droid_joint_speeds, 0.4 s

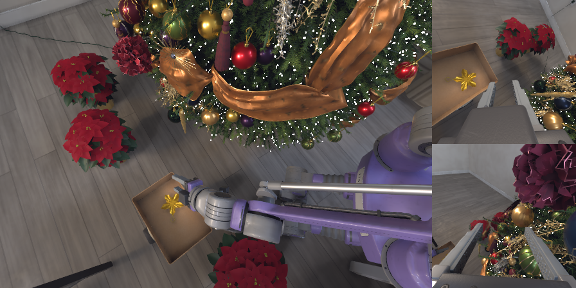R joints 14 -23 35 25 15 148, 392 -242 1286, 89 -13 -43, -8 -99 13, 80. L joints -1 33 126 23 40 18, 627 97 664, 62 -28 -73, 30 -78 55, 32. Torso joints 138. Camera 504 213 1356, 4 -38 -93, -97 -22 5

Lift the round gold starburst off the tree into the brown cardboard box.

[0.00, 0.00, 0.00, 0.00, 0.00, 0.00, 0.00, -0.25, -0.37, -0.45, -0.33, -0.16, -0.25, 0.50, 0.000]
